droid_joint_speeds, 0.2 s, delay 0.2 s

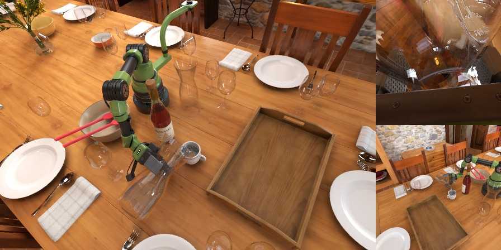R joints 60 76 93 -22 -100 -28, 335 -299 901, 99 -13 0, 5 37 -93, 84. Camera 608 -468 1519, -39 47 -79, 82 56 -8

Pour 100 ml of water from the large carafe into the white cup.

[0.00, -0.06, 0.05, -0.01, 0.01, 0.18, 0.21]
